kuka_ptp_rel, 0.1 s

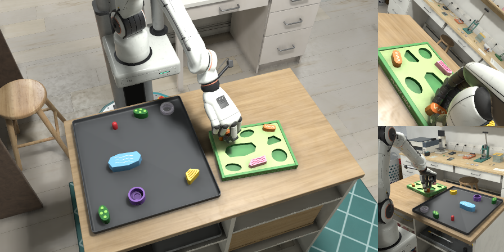R joints -19 16 114 -14 17 8, 612 208 915, 0 0 -100, 97 25 0, 16, tips 22 47 177, 34 84 178, 9 85 178, -15 61 80, -31 60 73. Torso joints 475. Base. Camera 1370 -208 2040, -58 21 -79, 33 94 0

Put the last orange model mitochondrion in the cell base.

PTP_REL {A1 0.04, A2 0.21, A3 0.08, A4 -0.06, A5 -0.34, A6 0.21}
GRIP(1.5)
